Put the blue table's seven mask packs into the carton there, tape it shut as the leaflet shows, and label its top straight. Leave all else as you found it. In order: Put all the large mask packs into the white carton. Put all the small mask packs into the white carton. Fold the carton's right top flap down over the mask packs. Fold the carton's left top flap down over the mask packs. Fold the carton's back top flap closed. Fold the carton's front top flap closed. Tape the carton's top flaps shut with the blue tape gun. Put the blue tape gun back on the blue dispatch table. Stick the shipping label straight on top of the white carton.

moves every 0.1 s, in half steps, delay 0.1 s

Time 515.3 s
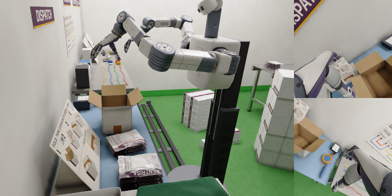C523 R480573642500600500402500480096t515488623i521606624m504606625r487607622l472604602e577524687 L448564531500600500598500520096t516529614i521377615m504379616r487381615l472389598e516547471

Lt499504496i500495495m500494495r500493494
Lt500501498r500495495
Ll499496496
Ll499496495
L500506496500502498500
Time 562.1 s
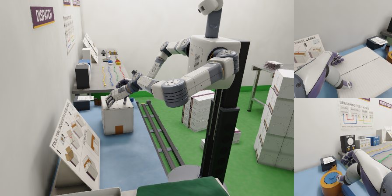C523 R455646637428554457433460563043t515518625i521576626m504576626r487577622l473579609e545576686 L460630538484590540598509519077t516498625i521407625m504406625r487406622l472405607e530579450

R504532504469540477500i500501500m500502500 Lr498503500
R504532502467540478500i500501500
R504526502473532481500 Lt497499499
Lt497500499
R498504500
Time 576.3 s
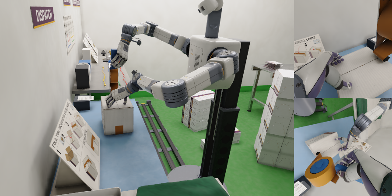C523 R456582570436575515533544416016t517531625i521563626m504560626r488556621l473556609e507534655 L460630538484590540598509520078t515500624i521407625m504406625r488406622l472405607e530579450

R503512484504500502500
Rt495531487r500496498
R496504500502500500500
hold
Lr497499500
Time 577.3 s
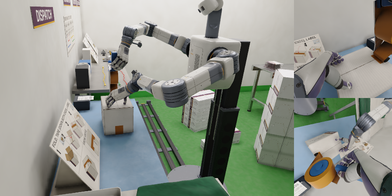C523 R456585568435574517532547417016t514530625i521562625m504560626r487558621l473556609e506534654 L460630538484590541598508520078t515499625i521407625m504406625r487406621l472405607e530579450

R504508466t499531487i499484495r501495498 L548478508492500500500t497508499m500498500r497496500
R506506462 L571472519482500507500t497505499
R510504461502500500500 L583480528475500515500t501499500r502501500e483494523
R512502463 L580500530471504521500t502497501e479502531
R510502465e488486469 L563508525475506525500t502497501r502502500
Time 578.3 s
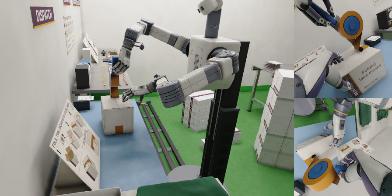C523 R460586551434573520531550419016t513530625i521562626m504560626r488559621l472558609e499529638 L483630544457589516590543505084t515503625i521404625m504404625r487403621l473405607e528583455

R510502459 L520524505486514533500e500518510
R510502457 L518524503486514533500e501518512
R512502457 L518526503485512531500e503524512
R512502457 L512528501489508523500e502522510
R512502457t502532487i500485494r500495498 L506532502e504520508
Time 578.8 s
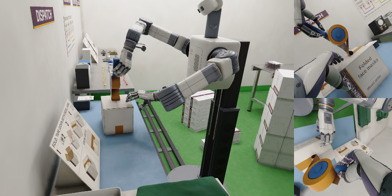C523 R463586541434573520531550420016t513530625i521562626m504560626r488559621l472558609e497528628 L487635545436576512575565489084t515503624i521404625m504404625r487403621l473405607e528588458

R510502457 L502536502e504518506
R510502457 L500536500e504518506
R510502455 L500528500500502500500
R510500457
R505502470 Li500504501m500504501
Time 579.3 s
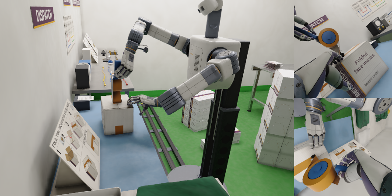C523 R466586531434573520531550420016t514530625i522562626m504561626r487559622l473558609e495527618 L488641545433573512572568487088t515503624i521400624m504400625r487403621l473405607e529592459

Li500505501m500505501
Rt503532487 L498512500i500506501m500506501r501501501
Li501507501m500507501
Li501507502r501502501
R496502502 L496512502i501508502m501508501
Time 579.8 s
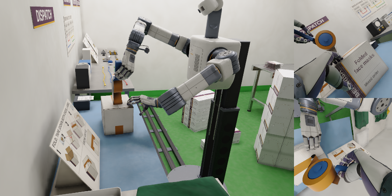C523 R467586528434573520531550419016t514530625i522562626m504561626r487559622l473558609e495527617 L488641545432573512571569487087t515503624i521401624m504400625r488402622l473404607e529592459

R494502508 L496512506r500502500 B500502502
R493502516500502500500 L495512516500502494500i500509501m501509501 B500503504
R491502524 L495514524500504494500 B500505507
R490502533500504500500 L495514530i500509501m500509501 B500507510
R488502545498506498500 L494514540498506492500e485502531 B500509513
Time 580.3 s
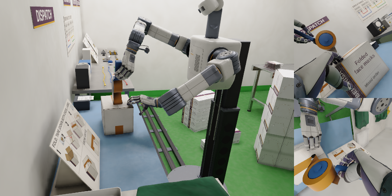C523 R467586528434572520531551420016t514530625i522562626m504561626r487559622l473558609e495527617 L487641545432572513571569488086t515503624i521403625m504402625r488404622l473404607e530593459

R487502553498508498500t504532487i499485495l501497499 L494514546498508492500m500509501e484500537 B500510515
R487502559500508498500 L493514552498510494500i501509502m500510501e482500539 B500512517
R485504565500508500500 L493516560498510494500e484508543 B501513519
R485504569500508500500 L493514564500510494500e484510549 B501514521
R484504575498510500500 L493514568500510492500i501510502r500500499e484510551 B501515522
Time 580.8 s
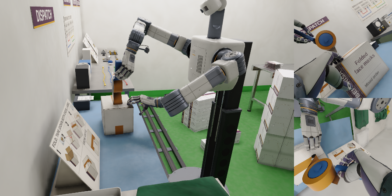C523 R467586528434572520531551420016t515530625i522562626m504561626r487559621l473557609e494528617 L487641545432572512571569487085t515503624i521403625m504402625r488404622l473404607e533594458

R486502581498510498500 L494514574498510492500i500510501m500510500e483510555 B501516523
R486502585500510498500e524508575 L494516576498510494500i500510501m500511500r500499500e483510557 B501516524
R486502585500510498500e526508577 L496516578500510494500e485510559 B502516524
R486504585500510500500e528510577 L496516576500512494500e487508557 B503516524
R486504585498510500500e530516577 L496516578498512492500e487508557 B503517524
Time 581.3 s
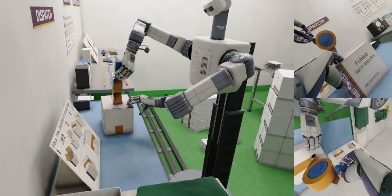C523 R467586528434573520531550419016t515530625i522562626m504561626r487559621l473557609e495530617 L487641545432572512571569488085t515503624i521403625m504403625r488403621l473404607e538596457

R488504585500510500500e530518575 L498516576498512492500i501510501e489508557 B502517524
R488502579500510498500e529520571 L497516572500510492500m501511501e491508555 B502515523
R488502577500510498500e531520567 L499516570500510494500i500510501e493508552 B503514522
R489502573498510498500e531520563 L499516566498510494500e492508550 B504513520
R491504566500508500500e531520557 L499516562498508494500i500510501e494506544 B503513518
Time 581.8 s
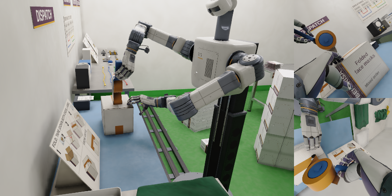C523 R467586528434573520532550420016t515530625i522562626m504561626r487559621l473557609e497534617 L487641545432572512571569488084t515503624i521404625m504403625r488403622l473404607e543597457

R491504559500508500500e526520551 L499516556500508492500e494504540 B502511516
R493504552500506500500e524518543 L500516548500508492500 B503510514
R492504544498506498500 L500516540m500512500 B503508512
R494504534 L500516532498506494500 B502506510
R495504524500502498500 L501516522i500510502 B501504507
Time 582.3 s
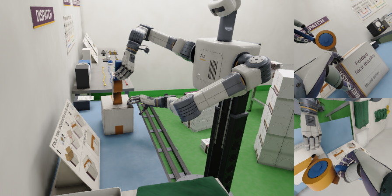C523 R467586528434573520531550419016t515530625i522562626m504561626r487559621l473557609e499538617 L487641545432572512571569488084t515503624i521404625m504403625r488403622l473404607e546598457

R495504516500502500500t505532487m500492496r501495498l501498499 L501516514
L500516508
Lm501512500
R496504502
hold
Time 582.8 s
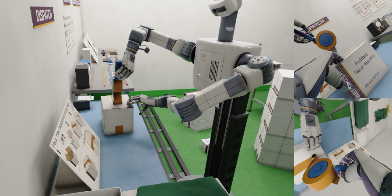C523 R467586529434572520531551419016t515530625i522562626m504560626r487559621l473557608e499539617 L487641545432572512571569488084t515503624i521404626m504404625r488403622l473404607e547598457

Li501510501
hold
Lm502512500
hold
Li501510501
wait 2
R494502494 L498510500498500496500
R493504484500498498500 L498516500498500492500e508514496
R495504474 L498518500
R501502470 L500520500i501508501m501510500
R505502470
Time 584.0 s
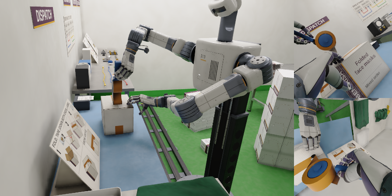C523 R467586525434573520532551420016t515530625i522562626m504560626r487559621l473557608e497537613 L487640545432572512571569488083t515503624i521405625m504405625r488403622l473404607e548600457

R505502472 Li500508501
R505502472
R503502472 Lm500510500
R503502470 Li500508501
R503500472
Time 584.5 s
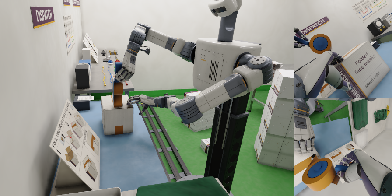C523 R468586518434573520532551420016t516530625i522562626m504560626r487559621l473557608e494535606 L487641545432572512571569488083t515503624i521405625m504404625r488403622l473404607e548600457

R503494478502500500500i498484494r501496499 Li500508501m501510501
R503486482510500502500
R505490470526500507500e482458427
R510498451541500512500t499530487i499480493l499502501e478442379
R517520429551500514500e478446335 Li501508501
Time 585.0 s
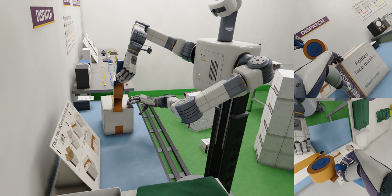C523 R470584512433568528530560426015t521532625i521565626m504560625r488555621l474555608e490527591 L487641545432572511571569488084t515503624i521404625m504404625r488403622l473404607e548600457

R520540415553500513500e487464310 Lm501510501
R522554409555500513500t496529487i500479492m500493497r500499500e498486298 Li501507501
R520556413553500515500e515506303
R520566425553498515500e525530315 Li500508501
R515580439553498515500t495529488r500498499e534550334 Lm500510501
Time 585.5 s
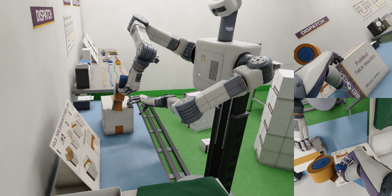C523 R475594492426541553521589460015t520532624i520565626m504560625r488554621l473558609e491525545 L487641545432572512571569488084t515503624i521404625m505404625r488403622l473404607e548600457

R512592453555498513500
R508600460555500513500e542600364
R508604462553500513500t494529487e540640382
R508604462553498515500e546662406 Lm500511500
R508600464553498513500e562672419
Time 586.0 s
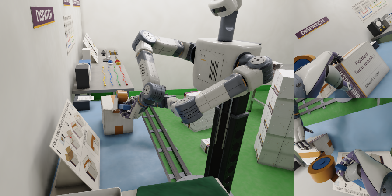C523 R478616481423506564510599503016t519532625i520565626m504560625r488554620l473558609e501553514 L487641545432572512571569488084t515503624i521404625m504403625r488403622l473404607e548600457

R508594468551498514500e581666430
R505564480534500508500t494530487e566612457
R502528494516498505500
hold
Rt493530487m501494498 Li500507502
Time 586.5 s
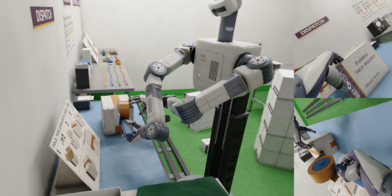C523 R480630475423482562502595530016t518531625i520565626m503560625r488555620l473558609e512575504 L487641545432572512571569488084t515503624i521404625m504404625r488403622l473404607e548600457

R496500502502500500500
hold
hold
R505498512 Li501508501
R511496523
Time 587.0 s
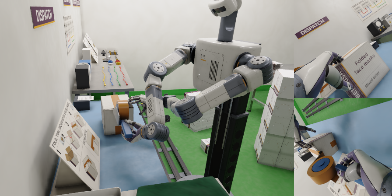C523 R480630475423482562502595530016t517531625i520564625m504560625r488555621l473558609e512575504 L487641545432572512571569488084t515503624i521404626m504404625r488403622l473404607e548600457

R508494532
R499492530t493530487i500481494e479478515
R495494518 Li501508501
R496498508 Li501508500
hold
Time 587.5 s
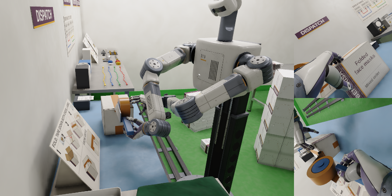C523 R482629480423482561502595530016t515531625i521564626m504561625r488556621l473558609e507571508 L487641545432572512571569488084t515503624i521404626m504404625r488403622l473404607e548600457

L498518500
hold
hold
Lm501511501
R498498502r501495498
R498498504 Li500507502
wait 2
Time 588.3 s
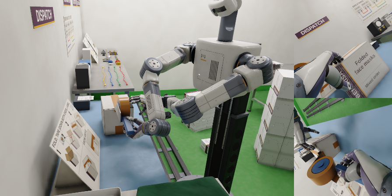C523 R482629481423482562502595530016t515531625i521564626m504561625r488556621l473558609e507571508 L487641545432572512571569488084t515503624i521404626m504403625r488403622l473404607e548600457

hold
R496506494
R495512488
R493522486e518532491
R492524492e512534499
R494518498 Li500508501
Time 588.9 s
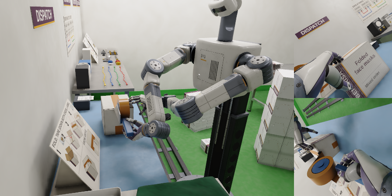C523 R481632479423482562502595530016t515531625i521564626m504561625r488556621l473558609e510576507 L487641545432572512571569488084t515503624i521403626m504403625r488403622l473404607e548600457

hold
hold
hold
R492504506
R488508511
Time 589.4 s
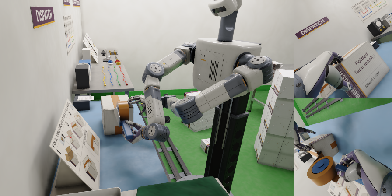C523 R481633478423482562502595530016t515531625i521564626m504561625r488556621l473558609e510577507 L487641545432572512571569488084t515503624i521404626m504404625r488403622l473404607e548600457

R489506517e489508513
R493502518 Li501508500
Rt494531486i500483494m500495498
hold
Lm499512500
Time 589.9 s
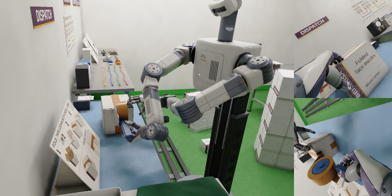C523 R480634480423483561502595530017t514529625i521562625m504560625r488556620l473558609e508578509 L487641545432572512571569487085t515503624i522404625m505403625r488403622l473404607e548600457

Li499509501
Rt496532486i499485495m501496499r500496498 Li499509502m499513500
R494498508
R494500508 Li499509502m499513500
R494506508 Lm499513500
R494516508
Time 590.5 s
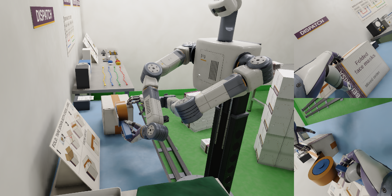C523 R480635481423483561502595530017t513529625i520562625m504560625r488556620l473558609e508578509 L487641546432572512571569487085t515503624i521403625m504403625r488403622l473404607e548600457

R494522508e506526504 Li499510501
R494526508e506532506 Lm499514500
R492524508t499532487i500486496e506530506
R492524508e508528504
R492524508e508526504
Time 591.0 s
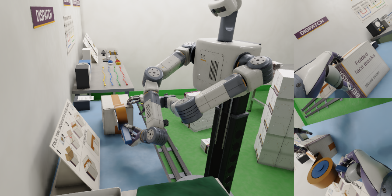C523 R479640480423482561502595531017t511529625i521561625m504560625r487558620l473558609e510584509 L487641546432572512571569487084t515503624i521404625m504403625r488403622l473404607e548600457

R494526508e510526502
R494518508t502533487i500488496m500495499l500499500e504518504
hold
Lm499514500
Rt504532487r501493497l500499500 Li500510501
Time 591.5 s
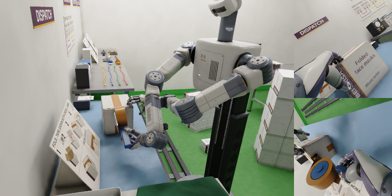C523 R479644480423482561502595531016t511529625i521561625m504561626r488559621l473558609e512588509 L487641546432572512571569487084t515503624i521404625m504403625r488403622l473404607e548600457

hold
Lm499515499
R494500508494500498500
R494498508486500497500t505533487r501494497l499498500e473494525
R494496508482502495500e467496532 Lm500515500
R494496508482502495500l500499500e470498533 Li499510501
R494496506482500497500i499485495r500496498l501501500e471498531
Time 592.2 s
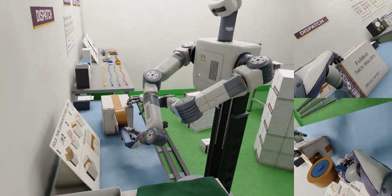C523 R479644481423490563505597522017t515530625i521563626m504561626r488557619l472556609e507587514 L487641546432572512571569487084t515503624i521404625m504404625r488403622l473404607e548600457

R496496502486500497500
R498498500492500498500i499482494r500498499
Li500510502
hold
hold
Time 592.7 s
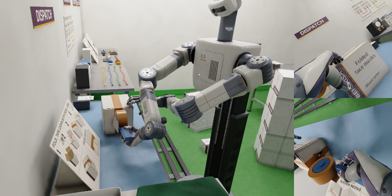C523 R479643481423498563507599513016t516531625i520564626m504561626r488556619l473557609e504586517 L487641546432572512571569487084t515503624i521404626m504404625r488403622l473404607e548600457

Li500510501
R498496502t499531487l500499500
R496464510490500496500
R495418520472500493500e433432561
R491386530459502490500e418390580 Lm500514500
R492376536455502490500e424364590
R490386547455502488500e439370601 Le502502498
